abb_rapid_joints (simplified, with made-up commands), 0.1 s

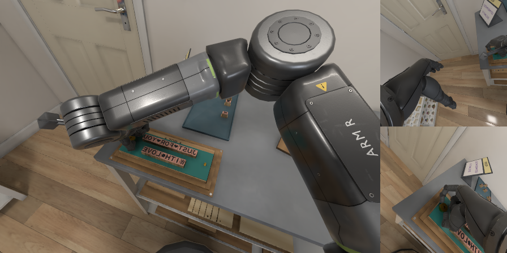R joints 125 -1 -106 98 74 -86 115, 492 85 27, 0 0 -100, 97 -25 0, 8, tips 6 30 106, 30 62 108, 7 45 70, -10 42 62, -21 41 57. L joints 25 114 32 118 111 -84 38, 385 334 276, 0 0 -100, -100 0 0, 96, tips 15 12 123, 21 -106 124, 4 -106 125, -13 -107 122, -28 -104 102. Torso joints 136. Base. Head -12 35. Camera 199 -15 405, 64 -17 -75, -20 -98 5
T_ROB_R: MoveAbsJ [124.5,-1.5,-105.6,98.3,74.0,-86.2,115.2], v10, fine, tool0;
T_ROB_R: g_MoveTo 7.7;
T_ROB_R: Set_thumb [6.0,30.3,106.5];
T_ROB_R: Set_index [30.3,61.6,107.7];
T_ROB_R: Set_middle [6.6,44.6,69.9];
T_ROB_R: Set_ring [-10.3,42.3,62.0];
T_ROB_R: Set_little [-21.5,40.7,56.7];
T_ROB_L: MoveAbsJ [25.1,113.7,32.4,117.6,111.0,-84.3,38.3], v10, fine, tool0;
T_ROB_L: g_MoveTo 96.0;
T_ROB_L: Set_thumb [15.0,12.0,123.1];
T_ROB_L: Set_index [21.1,-105.7,124.2];
T_ROB_L: Set_middle [4.0,-106.2,125.3];
T_ROB_L: Set_ring [-12.6,-106.9,121.5];
T_ROB_L: Set_little [-28.1,-104.4,102.2];
Set_torso [135.8];
Set_base [0.0,0.0,0.0];
Set_head [-11.7,35.1];

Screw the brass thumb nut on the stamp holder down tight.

T_ROB_R: g_MoveTo 0.0;
T_ROB_R: Set_thumb [12.0,37.3,105.4];
T_ROB_R: Set_index [25.3,54.6,105.7];
T_ROB_R: Set_middle [6.6,44.6,69.1];
T_ROB_R: Set_ring [-10.4,42.2,62.0];
T_ROB_R: Set_little [-21.0,40.7,56.8];
Set_base [-0.2,-0.1,0.0];
Set_head [-11.6,35.0];
